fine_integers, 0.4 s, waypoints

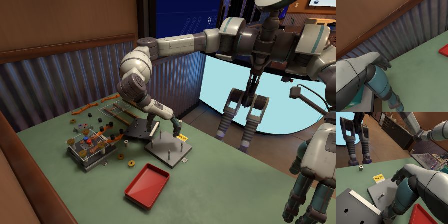R 675 -249 95, -4 -1 -100, -44 90 0, 101, tips 21 -3 153, 30 119 155, 6 118 155. L 811 219 241, 1 -1 -100, -100 0 -1, 119, tips 21 14 152, 30 -130 154, 6 -130 154. Base. Camera 1167 80 600, -70 -43 -56, -55 84 4
67450,-24879,9520,7066,-30198,78,10077,2127,-265,15327,2973,11874,15484,576,11831,15455,81092,21917,24081,22186,-22236,125,11900,2138,1352,15194,2993,-12959,15360,581,-13010,15448,0,0,0

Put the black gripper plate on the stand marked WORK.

67349,-26206,9517,2048,-30981,-50,11900,2123,-2007,14821,2977,13595,15013,573,13676,15101,81075,21917,24094,22193,-22238,115,11900,2135,1351,15194,2994,-12958,15361,581,-13008,15449,-1,2,0
